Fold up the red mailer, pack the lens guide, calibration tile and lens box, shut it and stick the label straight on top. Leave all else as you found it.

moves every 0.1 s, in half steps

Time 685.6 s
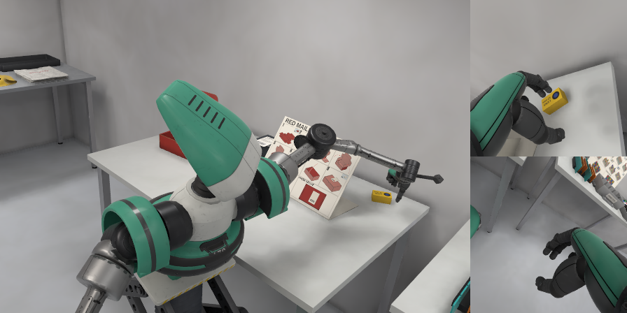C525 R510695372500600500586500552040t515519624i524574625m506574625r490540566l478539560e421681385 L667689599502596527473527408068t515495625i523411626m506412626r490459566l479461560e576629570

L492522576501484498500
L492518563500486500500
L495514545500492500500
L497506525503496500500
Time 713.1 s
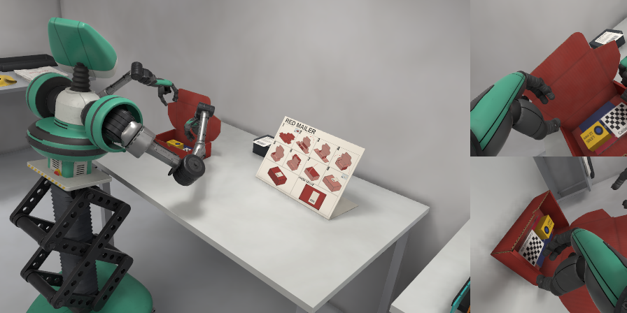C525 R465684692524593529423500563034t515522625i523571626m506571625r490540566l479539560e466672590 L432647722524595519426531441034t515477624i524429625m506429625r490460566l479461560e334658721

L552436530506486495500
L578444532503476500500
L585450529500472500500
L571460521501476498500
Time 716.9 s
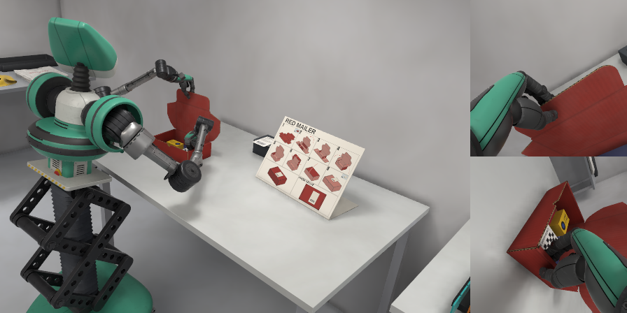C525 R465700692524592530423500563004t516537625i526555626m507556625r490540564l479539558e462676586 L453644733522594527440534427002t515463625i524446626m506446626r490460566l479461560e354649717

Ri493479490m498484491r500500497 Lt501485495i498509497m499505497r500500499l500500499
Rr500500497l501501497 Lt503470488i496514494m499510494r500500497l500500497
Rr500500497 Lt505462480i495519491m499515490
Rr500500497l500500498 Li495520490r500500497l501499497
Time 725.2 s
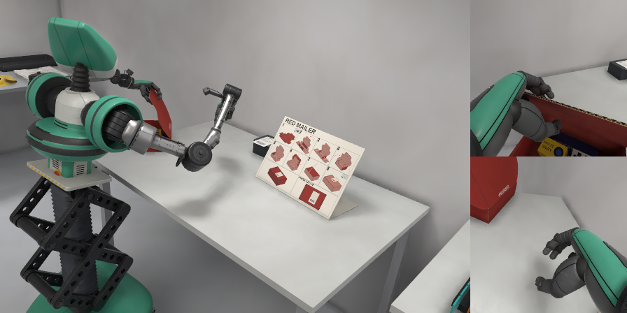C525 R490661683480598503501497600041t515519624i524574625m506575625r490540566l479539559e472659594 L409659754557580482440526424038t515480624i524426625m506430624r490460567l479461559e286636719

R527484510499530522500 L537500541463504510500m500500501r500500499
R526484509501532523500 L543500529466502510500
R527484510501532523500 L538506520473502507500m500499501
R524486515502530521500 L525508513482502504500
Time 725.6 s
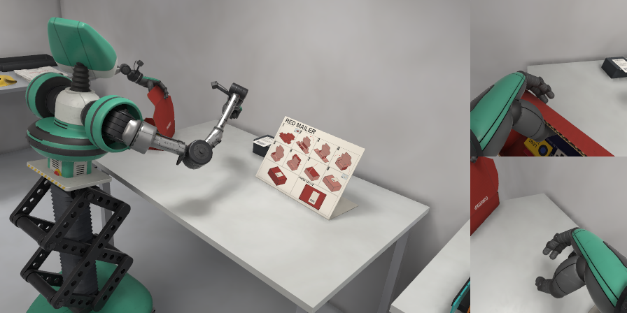C525 R495657684465593510524498597041t515519624i524574625m506575625r490540566l479539559e473658596 L416658760551578463438505422039t515481624i524426625m507427625r490460567l479461559e299638724

R516490522505530521500 L511512508m499500500r500500499
R509496529506532522500 L504514505t501500501
R503498537509532521500 L500516503495500504500
R500500542510530520500 L502514501
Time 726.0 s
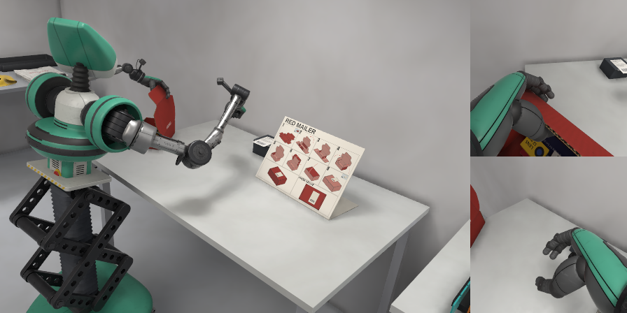C525 R497655689456587521543499590041t515519624i524574625m506575625r490540566l479539559e472660597 L417657760551577461437503422041t514482624i524426625m507425626r490460566l479461559e302638725

R498502543510530520500
R499502539509528519500 Lt502498500
R501500530508522513500 Lm498503499
R500500520506514509500 Lt502497500
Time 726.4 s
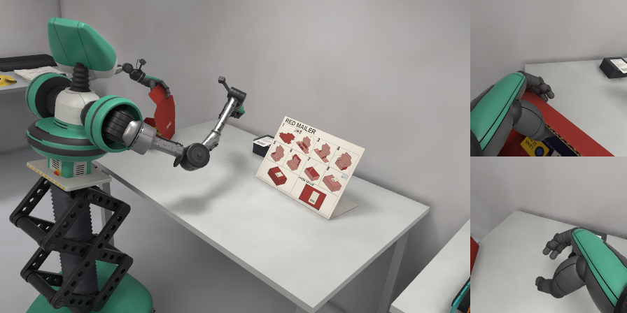C525 R497655698451578538562500579041t515519624i524574625m506575625r490540566l479539559e470663599 L418657760551577461437502422042t514482625i524426625m507425626r490460566l479461559e302638725

Lt502497500
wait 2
Lm499503498
hold
R501504506 Lt502498499
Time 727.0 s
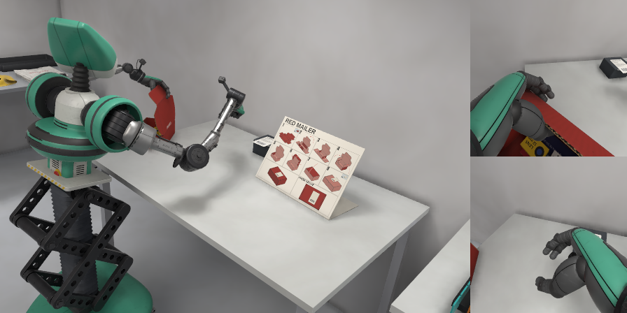C525 R497655699450577541564500577041t515519624i524574625m506574625r490540566l479539559e469664599 L418657760551577461437503422040t515481625i524426625m506425625r490460566l479461559e302638725

R503504507 Lt502498500m499504499r500501500
Lt502498500
Lt502499500
hold
R499502502t500502500i500498500m500498500
R482506497498500496500t500503500m500499500 Lr499499500
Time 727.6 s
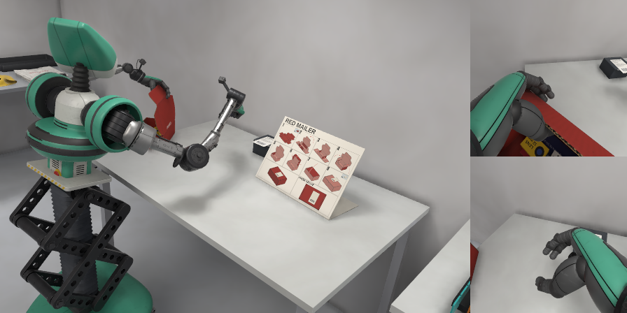C525 R497655700450577541564500577040t515519624i524574625m506574625r490540566l479539559e469664599 L418657760551577461437503422039t516480624i524426625m506425625r490460566l479461559e302638725

R461510489495500494500t501513498i499494499m500494499r500500498l500500499 Lm499505499
R431514480493498490500t499500500i499500500m501500500r499500500l500500501 Lt501500501
R409518472489496487500t500509498i499495499m500495499r500500499l500500499
R399522469488496486500t499496501i500501501m500501501r500500501l500500501
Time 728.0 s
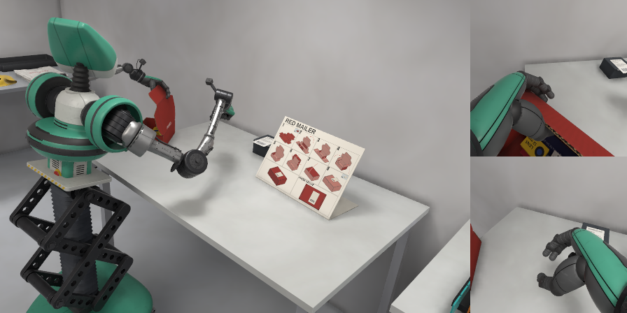C525 R484658695456582536563499578030t515526623i523571625m506571625r490540565l479539559e468668593 L418657760551577461437503422041t515481625i524426625m506425625r489460566l479461559e302638725

R396522470488496486500 L500516503r501500500
R396522470488496486500
R396522470488496486500
R396522470488496486500
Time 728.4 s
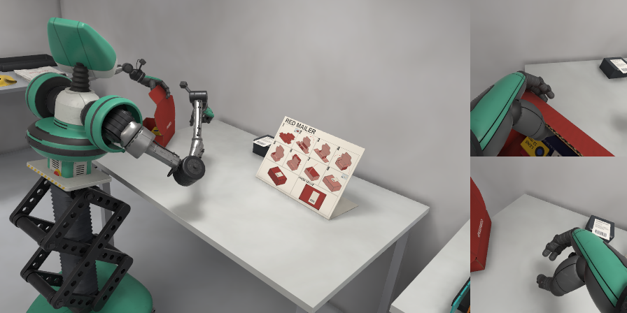C525 R462662688464589529561499579033t515523624i523571626m506571625r490540566l478539560e466672587 L418657760551577461437503422041t515482625i524426625m506425625r490460566l479461559e302638725

R396522470488494486500 Lm499505498
R397524475486492485500 Lt501498499
R396526484484492481500
R395528499485488477500 Lt501498499
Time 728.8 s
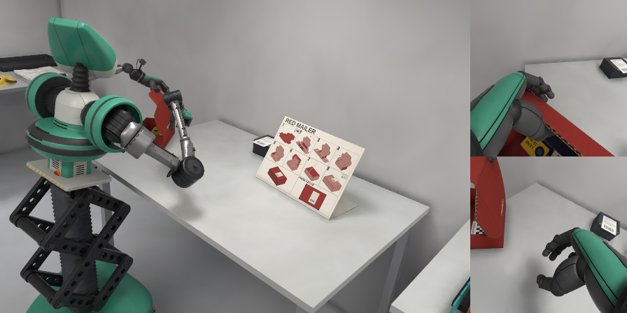C525 R440668682474595519558499582034t515523624i523571626m506571625r490540566l478539560e465673590 L418657760551577461437503422040t515481624i524426625m506425625r490460566l479461559e302638725

R394532510483484473500
R392534516481482472500 Lt501499500
R394534517482482470500
R396532519484482471500e476466601 Lt501499501r499500501
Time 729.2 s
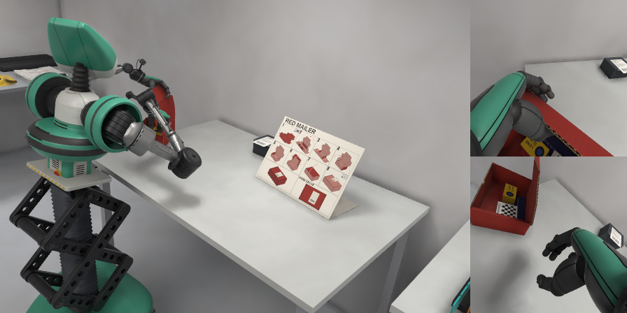C525 R418675684493600505548499588034t515523624i523571626m506571625r490540566l478539560e460672608 L418657761551577461437503422039t515480624i524426625m506426625r490460566l479461559e302638725

R398532522484480471500e483438606
R410532539485480469500e479420605 Lt501499501e502496501
R424534558487480471500e469412601
R435532574490478473500e458408593 Lm499505499
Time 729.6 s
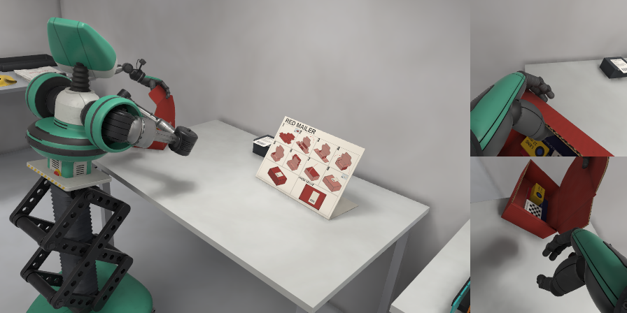C525 R400681691516599495535499594034t515523624i523571626m506571625r490540566l478539560e455657631 L417657760551577461437503422041t515481625i524426625m506425625r489460567l479461559e302637725

R442530581490478473500e443432580
R458526583494480478500e441460558 Lr501500499
R475522583496482485500e454470541
R496518581499484492500e471476526
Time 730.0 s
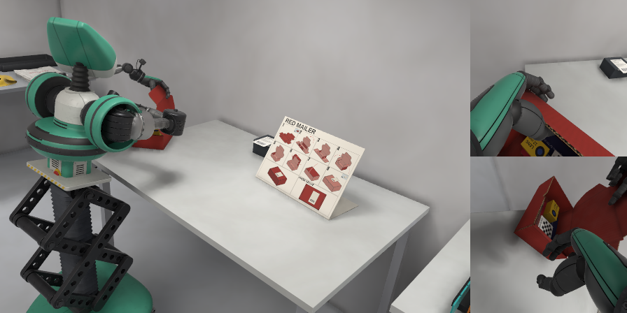C525 R391687707534594492521500598034t515523624i523571626m506572625r490540566l478539560e444645644 L417657761551577461437503422041t515481625i524426625m506425625r490460566l479461559e302637725

R510512579498488496500e478486516 Lm499506498
R515510568500492500500e486494509 Lt501498499
R511508550502494501500
R507506527502496501500
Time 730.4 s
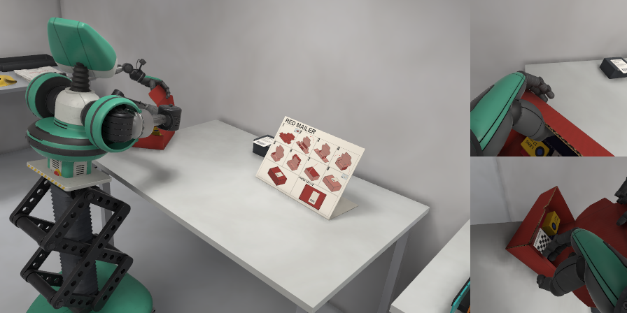C525 R394689721538592494515500599034t515523624i523571626m506572625r490540566l478539560e440643648 L418657761551577461437503422040t515480624i524426625m506426625r490460566l479461559e302637725

R503502512 Lt501498500
hold
Lr499500500
hold
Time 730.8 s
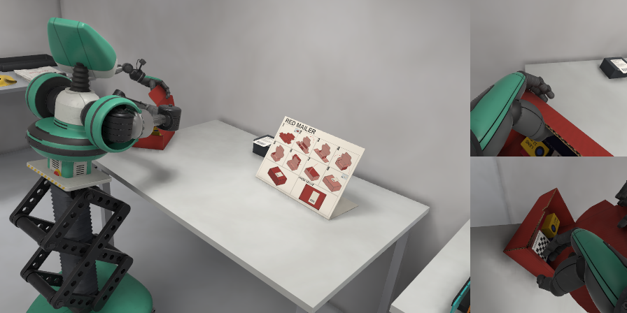C525 R394689722537593495514500599034t515523624i523571626m506572625r490540566l478539560e440643648 L418657761551577461437503422039t515480624i524426625m506426625r490460566l479461559e302637725

R504504508 Lt501499500
R509506511 Lt501500501r500499500
R514510518500498500500
R516514522
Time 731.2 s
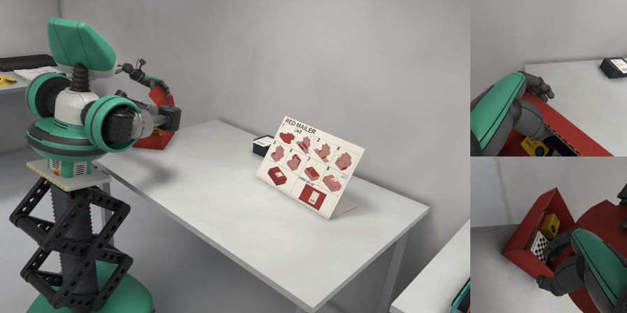C525 R396690724537593495513500599034t515523624i523571626m506572625r490540566l478539560e440644647 L417657761551577461437503422041t515482625i524426625m506426625r490459566l479461559e302637725

R514524518500498500500
R507532510
R504538505 Lt502497500
R500538503
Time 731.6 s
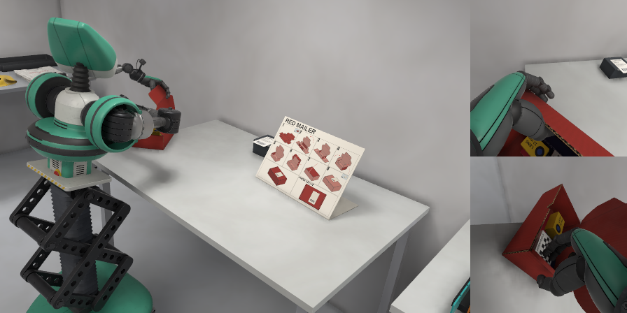C525 R397696726537593495513500599034t515523624i523571626m506572625r490540566l478539560e440646647 L417657761551577461437503422041t515482625i524426625m506426625r490459566l479461559e302637725

R500530503
R500522503 Lr500501500
hold
hold
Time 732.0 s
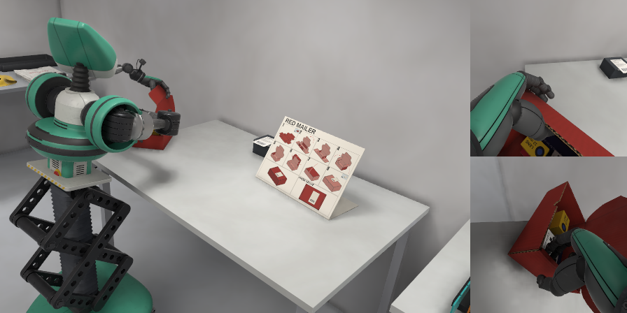C525 R397700726537593495513500599034t515523624i523571626m506572625r490540566l478539560e439648647 L418657761551577461437503422040t515481624i524426625m506426625r490460566l479461559e302637725

Lt502497499
R502502501
Rt500502500i500496500m500497500
Rt500505500i500494500m500495500
Ri500494500m500495500
Rt500504500i500493500m500495500 Lt501500501r501500500
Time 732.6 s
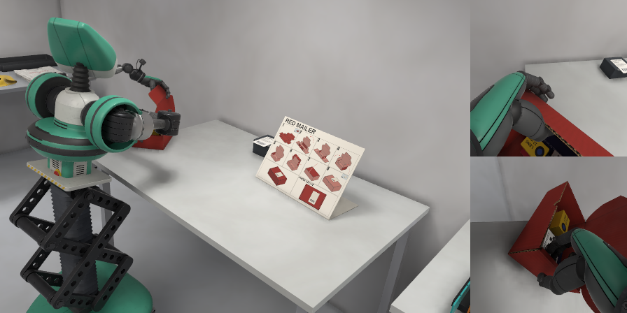C525 R397700726537593495513500599025t515527624i523566626m506567625r490540566l478539560e439648647 L418657761551577462437503422038t516479624i524426625m506426625r490460566l479461559e302637725

Rt500504500i500493500m500495500
Rt500504500i500493500m500495500
Rt500504500i500493499m500494500 Lt501499500
Rt500504500i500493499m500494500
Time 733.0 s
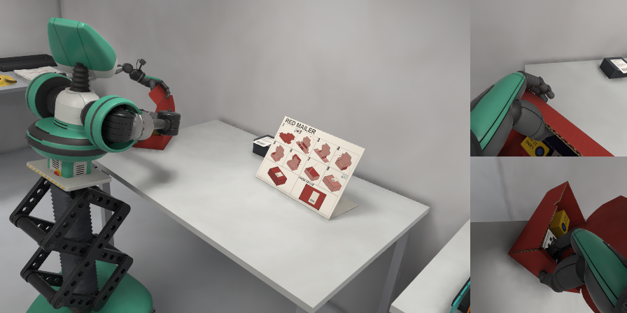C525 R397700726537593495513500599013t515531624i523557626m506561626r490540566l478539560e439648647 L418657761551577462437503422040t515481624i524426625m506426625r491460566l479461559e302637725

Rt500504500i500494500m500494500 Lr499499500
Rt500502500i501500500m500494500
Rt500499500m500494500
Rt501507498i499494498m500497498
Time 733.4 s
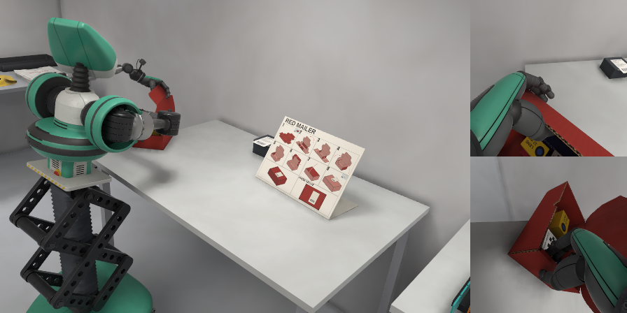C525 R397700726537593495513500599008t515532625i524556626m506555627r490540566l478539560e439648647 L418657760551577462437503422040t515481624i524426625m506426625r490459566l479461559e302637725

Rt502522492i497486495m499492494r500500498l501500498
Rt504534484i495481492m499485490r500500497l501500497
Rt505537481i494481491m499484490r500500497
Rt505536482i494481491m501484491r500500497l501500497 Lr500501500
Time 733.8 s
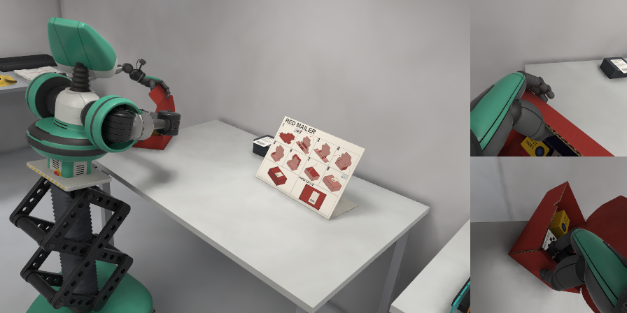C525 R397700726537593495513500599004t515535624i526552625m501553624r490540563l479539557e439648647 L418657761551577462437503422040t515481624i524426625m506426625r490459566l479461559e302637725

Rr500500497
Ri493481491r500500497l501500498
Ri494480490r500500497l500500498
Lt501501500i500497500m499503499
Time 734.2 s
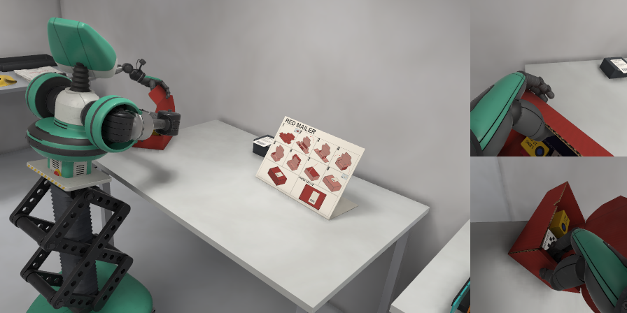C525 R397700726537593496513500599004t515535624i524553626m506554625r490540560l479539554e439648647 L417657761551577462437503422040t515481624i524426625m506426625r490460566l479461559e302637725

Rr500501497l500500498 L496510505t501508500i500491500m498496499
L491506506t501515500i500487500m498489499
L487500508t501521499i500485500m498482499
Rm499485491r499501499l500501499 L486496509t501518499m499484499
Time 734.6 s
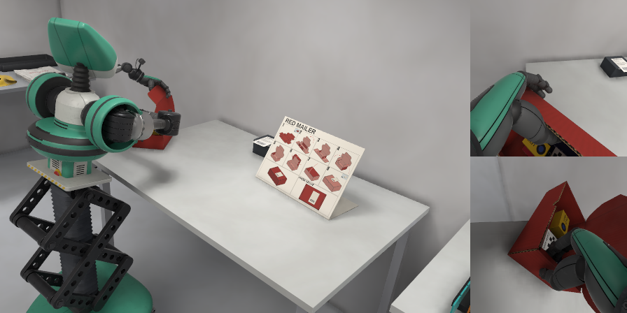C525 R397700726537593495513500599004t515535624i525553626m506554625r490541557l479539552e439648647 L416657761550577460437501422074t516499624i524410625m505411625r490460566l479461559e301637725

L486492509t500509499m500488499r500499500
L485488507t499499500m501498500
R500498500t504536482r500501499l500501499 L485486507t499495501m501501501
L487486505t499495501m501503502
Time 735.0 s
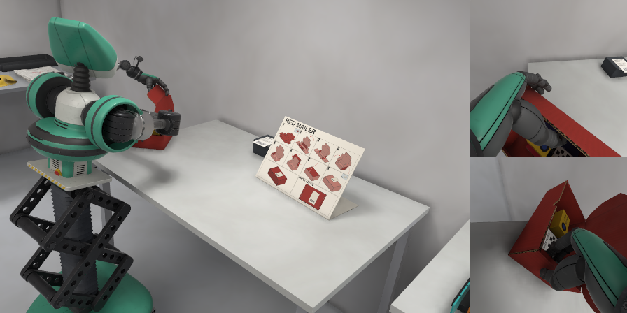C525 R397701726537593495513500599004t514535624i525553626m503554624r490542556l478541551e439648647 L413655763550577460437500422080t515501624i524408625m506405625r490459566l479461559e300637724

L490492503m501503501
Lm501503501
Lm500503500
Lm500503500
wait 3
Ri494479490r500501500l500501500 Lm499502500
L500500497
hold
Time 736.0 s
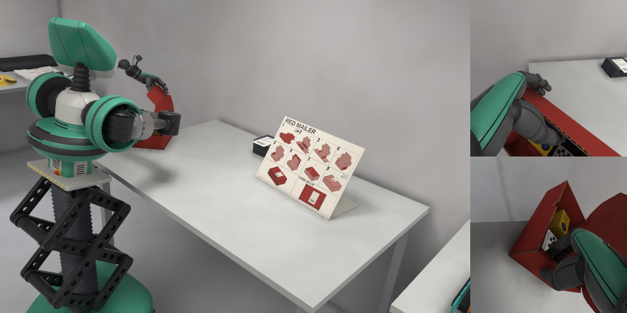C525 R397701726537593495513500599004t514535624i523553626m503554624r490543556l478542551e439648647 L412654763550577460437500422076t515499625i524408625m506408626r490459566l479461559e299636724

hold
hold
L494494501
L490484503m499501499
L485474504
